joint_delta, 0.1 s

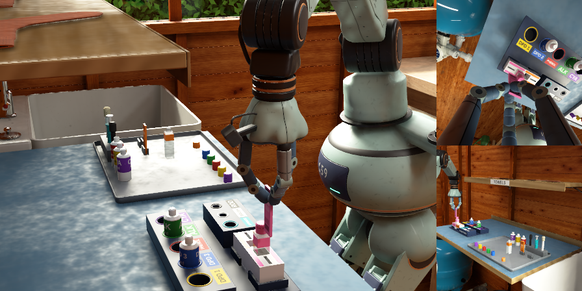R joints -49 43 63 -6 70 140, 407 464 162, -1 -3 -100, 2 -100 3, 0, tips 0 -7 145, 8 5 146, -7 4 146. Torso joints 286. Base. Camera 718 1226 512, -27 -91 -32, -96 29 -1

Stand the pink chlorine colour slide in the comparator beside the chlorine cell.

R502515519500462502501t500506497i489496494m512496493 B500500500
